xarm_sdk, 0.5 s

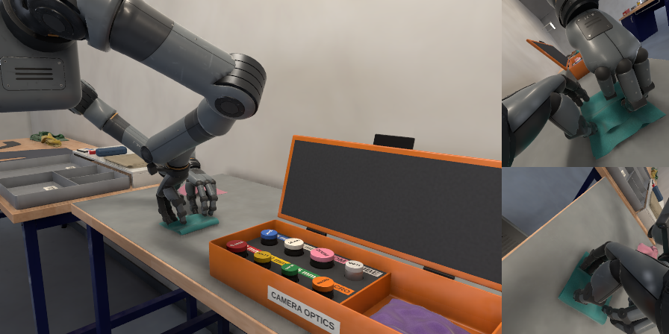R 399 8 29, 13 -29 -95, 4 96 -28, 46, tips 17 15 124, 26 77 125, 6 78 125, -13 40 67. L 484 11 30, -11 -32 -94, 5 94 -33, 46, tips 17 -16 124, 26 -78 125, 6 -78 124, -13 -40 66. Camera -159 -885 397, 67 71 -21, 73 -68 0
right.set_servo_cartesian([399.1, 7.5, 28.7, -163.4, 7.9, 179.7])
right.set_gripper_position(404)
right.move_thumb(16.7, 15.4, 123.7)
right.move_index(26.2, 76.7, 125.1)
right.move_middle(5.6, 78.3, 124.8)
right.move_ring(-13.1, 39.9, 66.8)
left.set_servo_cartesian([484.4, 10.9, 29.9, -160.6, -5.2, 175.1])
left.set_gripper_position(406)
left.move_thumb(16.8, -15.7, 123.5)
left.move_index(26.4, -78.1, 124.7)
left.move_middle(5.6, -78.0, 124.5)
left.move_ring(-13.1, -40.3, 66.4)

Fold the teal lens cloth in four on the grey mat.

right.set_servo_cartesian([399.4, 17.6, 26.7, -163.1, 7.9, 179.7])
right.set_gripper_position(419)
right.move_thumb(16.7, 14.8, 123.5)
right.move_index(26.7, 81.0, 124.7)
right.move_middle(5.6, 78.6, 124.2)
right.move_ring(-13.3, 39.9, 66.9)
left.set_servo_cartesian([485.9, 20.2, 29.8, -160.6, -5.2, 175.1])
left.set_gripper_position(408)
left.move_thumb(16.7, -15.9, 123.5)
left.move_index(25.9, -78.7, 124.3)
left.move_middle(5.6, -78.5, 124.7)
left.move_ring(-13.3, -40.7, 66.9)
